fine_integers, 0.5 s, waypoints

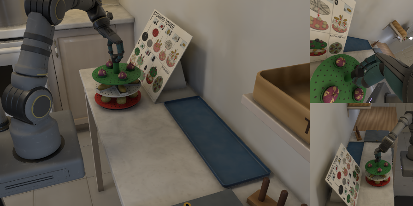R 371 267 188, 0 0 -100, 45 -89 0, 24, tips 12 19 104, 18 56 105, 4 56 105. Base. Camera 145 -779 639, 29 80 -53, 94 -34 1
37097,26685,18822,30518,7315,-3,2436,1235,1937,10437,1764,5635,10548,357,5631,10511,0,0,0

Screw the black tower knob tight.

36927,26741,18898,26609,16829,2,755,1423,4445,9648,1689,3873,9952,417,4851,10231,3,-6,-4
